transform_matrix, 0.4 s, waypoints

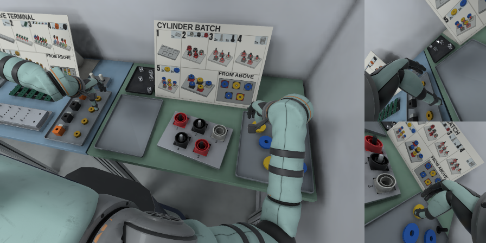R 471 -363 104, -1 1 -100, 91 41 0, 32, tips 12 17 105, 20 62 106, 5 61 105. L 403 180 131, 0 -1 -100, -96 -27 0, 76, tips 13 6 104, 17 -83 105, 3 -83 105. Base. Camera 74 -296 661, 50 24 -83, 32 -94 -8
right matrix: -0.407 0.913 -0.007 0.471 0.913 0.407 0.011 -0.363 0.013 -0.002 -1.000 0.104; gripper: 0.032; thumb: 0.012 0.017 0.105; index: 0.020 0.062 0.106; middle: 0.005 0.061 0.105
left matrix: 0.272 -0.962 0.003 0.403 -0.962 -0.272 -0.006 0.180 0.006 -0.001 -1.000 0.131; gripper: 0.076; thumb: 0.013 0.006 0.104; index: 0.017 -0.083 0.105; middle: 0.003 -0.083 0.105
base: 0.000 0.000 0.000

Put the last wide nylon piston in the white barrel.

right matrix: -0.046 0.999 -0.002 0.561 0.999 0.046 0.005 -0.494 0.005 -0.002 -1.000 0.090; middle: 0.005 0.062 0.105
left matrix: 0.272 -0.962 0.002 0.403 -0.962 -0.272 -0.006 0.180 0.006 -0.001 -1.000 0.131; thumb: 0.013 0.005 0.104
